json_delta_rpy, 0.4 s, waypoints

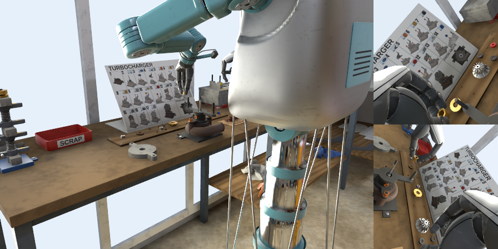R 404 -216 202, 0 0 -100, 71 70 0, 11, tips 15 29 124, 15 65 125, 6 44 75. L 444 22 179, 1 0 -100, -95 33 -1, 8, tips 15 -34 124, 24 -59 125, 6 -56 125. Base. Camera -413 838 406, 69 -66 -30, -69 -72 0

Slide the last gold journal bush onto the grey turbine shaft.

{"right": {"position": {"x": 0.0, "y": -0.1, "z": 0.2}, "grip": 0.12, "thumb": {"thumb_x": 0.2, "thumb_y": 0.5, "thumb_z": 0.0}, "index": {"index_x": -0.3, "index_y": -0.7, "index_z": -0.1}, "middle": {"middle_x": 0.0, "middle_y": 0.0, "middle_z": -0.6}}, "left": {"position": {"x": -51.3, "y": -24.8, "z": 12.1}, "rotation": {"roll": -0.1, "pitch": 0.4, "yaw": -20.0}, "grip": 0.00, "thumb": {"thumb_x": 0.2, "thumb_y": -5.1, "thumb_z": -1.3}, "index": {"index_x": -0.1, "index_y": 2.4, "index_z": -0.7}, "middle": {"middle_x": -0.1, "middle_y": 2.7, "middle_z": -1.1}}, "base": {"forward": -0.1, "left": 0.0, "turn_left": 0.0}}
